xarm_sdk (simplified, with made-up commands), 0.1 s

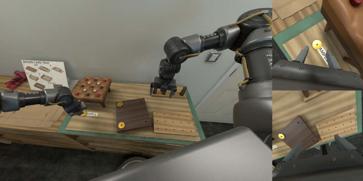R 440 -270 285, 0 0 -100, -48 -88 0, 110. L 585 284 99, 39 17 -91, 40 -92 0, 58. Base. Head -16 49. Camera 126 -22 745, 63 -18 -75, -27 -96 0
right.set_servo_cartesian([439.7, -269.9, 284.9, -179.8, -0.1, -28.7])
right.set_gripper_position(850)
left.set_servo_cartesian([585.0, 284.1, 99.4, -179.9, -25.0, 23.7])
left.set_gripper_position(450)
base.move(0.0, 0.0, 0.0)
head.move(-15.9, 48.7)

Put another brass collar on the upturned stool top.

right.set_servo_cartesian([439.2, -269.7, 285.0, -179.8, -0.1, -28.7])
left.set_servo_cartesian([585.2, 284.1, 92.2, -180.0, -25.0, 23.7])
base.move(0.1, 0.0, 0.0)
